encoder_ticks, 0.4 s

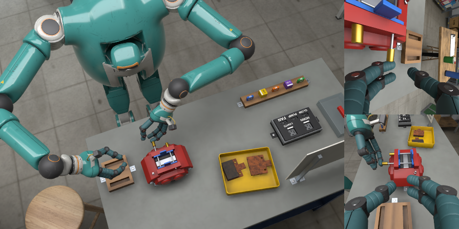R joints 75 64 -61 80 135 -66 21, 524 -144 1040, -1 79 -62, 100 2 1, 17, tips 0 -18 146, 12 17 146, -12 16 146. L joints 67 49 -60 117 -112 52 -3, 435 -24 961, 26 -64 -72, 1 -75 67, 19, tips 0 18 145, 12 -18 146, -12 -17 147. Torso joints 487. Base. Camera 964 -56 2128, -45 11 -89, 33 94 -5
2900,2774,1351,2962,3583,1293,2283,17,0,-18,146,12,17,146,-12,16,146,2813,2609,1361,3376,774,2640,2009,19,0,18,145,12,-18,146,-12,-17,147,487,0,0,2048

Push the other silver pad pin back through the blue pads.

2900,2771,1351,2957,3583,1291,2282,17,0,-17,146,12,16,146,-12,16,146,2820,2604,1363,3340,792,2632,1974,20,0,19,146,12,-20,147,-12,-17,147,487,0,0,2048
